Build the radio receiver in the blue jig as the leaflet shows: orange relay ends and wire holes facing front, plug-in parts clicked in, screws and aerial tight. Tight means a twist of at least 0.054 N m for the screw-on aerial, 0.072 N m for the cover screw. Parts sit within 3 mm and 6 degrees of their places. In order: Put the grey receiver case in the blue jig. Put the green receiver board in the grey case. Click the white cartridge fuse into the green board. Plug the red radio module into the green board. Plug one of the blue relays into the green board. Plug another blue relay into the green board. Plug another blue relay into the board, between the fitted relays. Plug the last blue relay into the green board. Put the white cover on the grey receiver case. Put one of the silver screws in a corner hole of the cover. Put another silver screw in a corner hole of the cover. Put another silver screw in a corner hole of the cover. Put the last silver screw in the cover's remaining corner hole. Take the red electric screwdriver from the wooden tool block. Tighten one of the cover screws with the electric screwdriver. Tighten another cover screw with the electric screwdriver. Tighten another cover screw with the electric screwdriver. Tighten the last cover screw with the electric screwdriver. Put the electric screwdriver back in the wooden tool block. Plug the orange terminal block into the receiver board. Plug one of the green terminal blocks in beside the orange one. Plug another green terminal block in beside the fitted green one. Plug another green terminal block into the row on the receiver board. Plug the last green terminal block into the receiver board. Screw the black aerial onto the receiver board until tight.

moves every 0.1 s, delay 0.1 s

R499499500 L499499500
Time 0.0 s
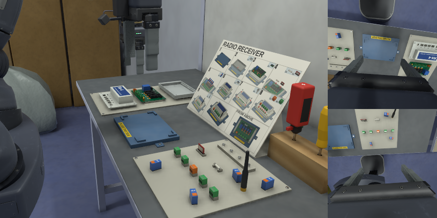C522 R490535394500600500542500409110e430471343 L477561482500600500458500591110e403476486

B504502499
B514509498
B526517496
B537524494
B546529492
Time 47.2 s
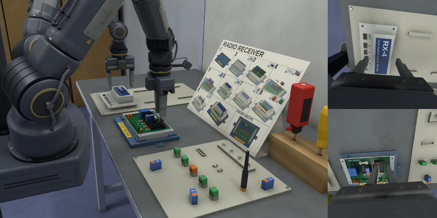C522 R503595468500600500542500409028e486484410 L456599551500600500592500539080e407480537

R540498452500497500500
R541498452500497500500e507504466
R541497452500497500500e506506469
R541497452500497500500e505506472
R540497453500497499500e505507476
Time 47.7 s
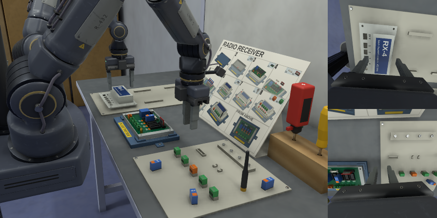C522 R522594446499600500546501411028e488486395 L455599551500600500592500539080e407480537

R541498452500497499500
R539498453499497500500
R540498453499497500500
R539498454500497499500
R540499454500497499500
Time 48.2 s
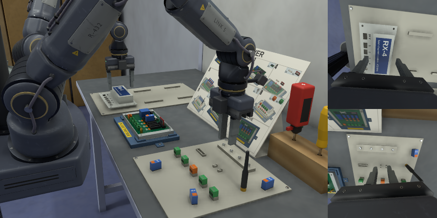C522 R546593419499600500552501414028e492492382 L456599551500600500592500539080e407480537

R539500454
R531504464500498500500
R522509474
R512518486
R503524495499499499500
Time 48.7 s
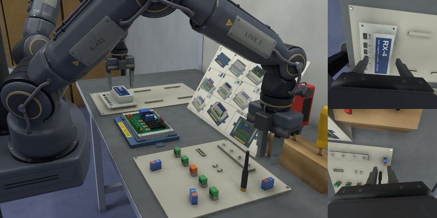C522 R563596400499600501555501416028e499500377 L456599551500600500592500539080e407480537

R499518499
hold
hold
hold
hold
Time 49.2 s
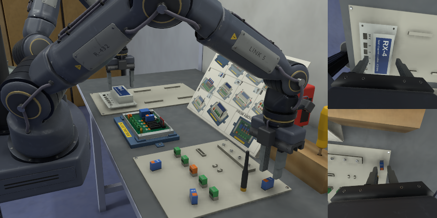C522 R563602399500600500555500417028e500502377 L456599551500600500592500539080e407480537

hold
hold
R499499501
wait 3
R498507500500503500500
R498515501500505500500
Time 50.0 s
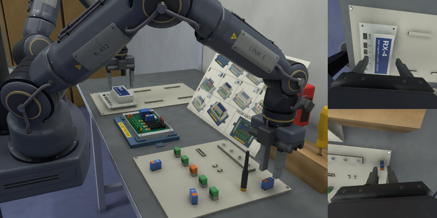C522 R563602399500600500555500416028e500502378 L456599551500600500592500539080e407480537

R499517501500504500500
R499513500
R499507499
hold
hold
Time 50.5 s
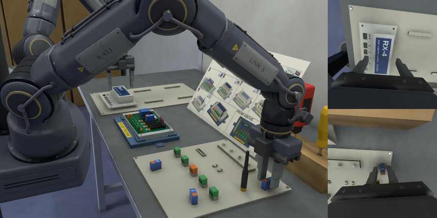C522 R563609400500600500551500414028e502505378 L456599551500600500592500539080e407480537

R499499500500500500472
hold
hold
hold
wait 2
R499496500
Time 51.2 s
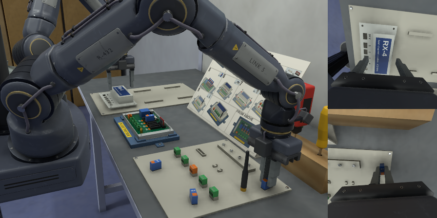C522 R563609400500600500551500414012e502505378 L456599551500600500592500539080e407480537

R499481500e494494496
R499467500
R499473499
R499489500
R500499500
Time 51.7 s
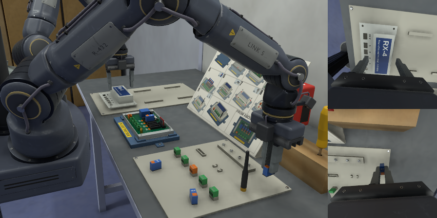C522 R563599400500600500551500414012e499501377 L455599551500600500592500539080e407480537

hold
hold
hold
R491489508
R481479519500501500500
R468479534500502500500
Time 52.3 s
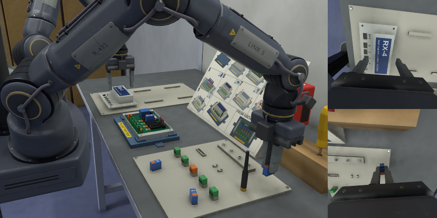C522 R561597402500600500551500414012e496497378 L456599551500600500592500539080e407480537

R458488544500503500500
R452494549500503500500
R451497550501503500500
R452498549
R453497550500502501500
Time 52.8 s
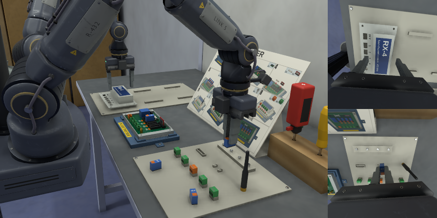C522 R538592425501600500546500411012e488487387 L455599551500600500592500539080e407480537

R452497550500503501500
R452498550500503500500
R451498550501503500500e496494524
R451498550e497497527
R452499549500503501500e497498531
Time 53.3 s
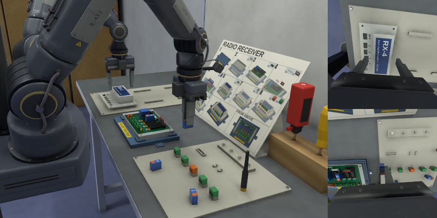C522 R516591449500600500542500409012e485483397 L455599551500600500592500539080e407480537

R454500548500503500500
R462504539
R473510527501501500500
R486518513
R495524503
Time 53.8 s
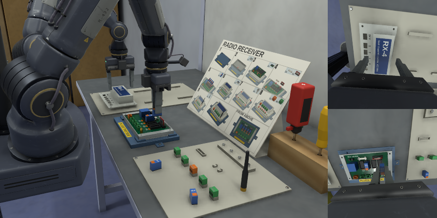C522 R494593471500600500539499408012e483483414 L455599551500600500592500539080e407480537

R499517499
hold
R500499499
hold
hold
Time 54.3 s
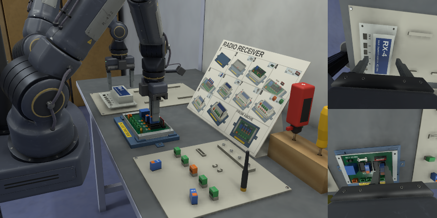C522 R493600472500600500539500408012e484485418 L455599551500600500592500539080e407480537

hold
hold
hold
R500500498
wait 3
R499501499
R499504499
R499508498
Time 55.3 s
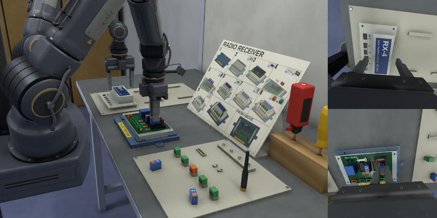C522 R493600472500600500539500408012e485485418 L455599551500600500592500539080e407480537

R500511499
R500512499
R499512499
R499512499
hold
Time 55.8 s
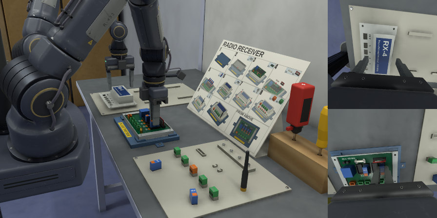C522 R493603472500600500539500408012e486487420 L455599551500600500592500539080e407480538

hold
hold
R499506499
R499500499500501500510
R499499499500501500507
hold
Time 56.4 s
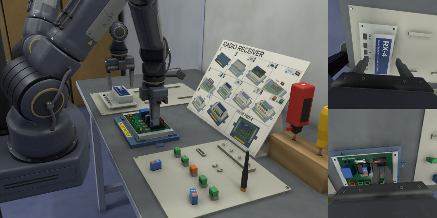C522 R494603472500600500539500408012e485487420 L455599551500600500592500539080e407480538

hold
R499497499
R500486499
R501475495500500500523
R506479474500502500500
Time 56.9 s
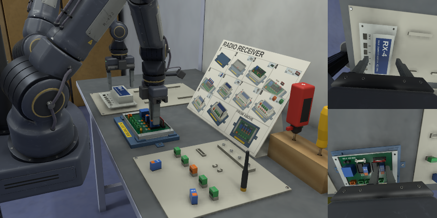C522 R493601472500600500538500408019e485486418 L455599551500600500592500539080e407480537

R512489450500505500500
R516496438500506500500e494491453
R516497437500506500500e491492454
R516498436500506500500
R516497436500506500500
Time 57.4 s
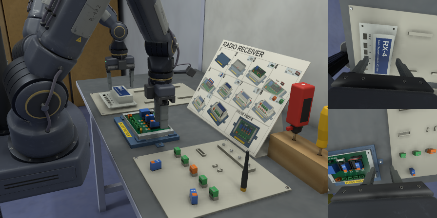C522 R500595449500600500531500405042e480480398 L455599551500600500592500539080e407480537

R516497436500506500500
R515497438499506500500
R515497438499506500500
R516497438499506500500
R516498438500507500500
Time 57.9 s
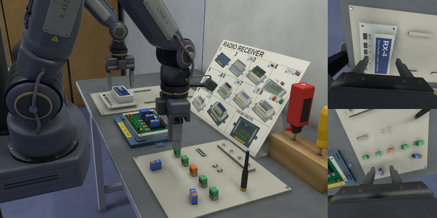C522 R509594416500600500520500402042e470476380 L455599551500600500592500539080e407480537

R515500439500507500500
R512504451499505500500
R509509463499503500500
R504518482
R501523494
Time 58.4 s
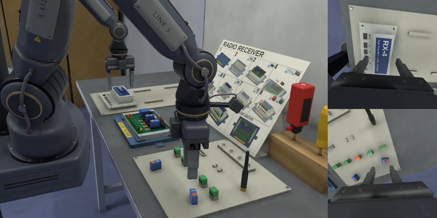C522 R516595388500600500511500401042e467477373 L455599551500600500592500539080e407480537

R499517500
R499506500
hold
hold
hold
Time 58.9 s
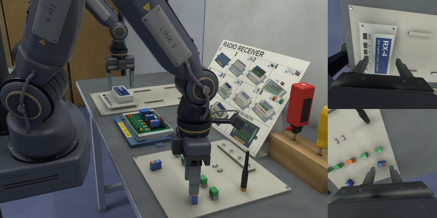C522 R517602387500600500511500401042e473480373 L455599551500600500592500539080e407480537

hold
hold
R499499501
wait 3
R500508499
R500515499
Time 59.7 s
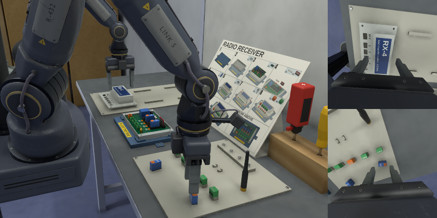C522 R517602387500600500511500401042e473480373 L455599551500600500592500539080e407480537

R499517499
R499514500
R499508500
hold
hold
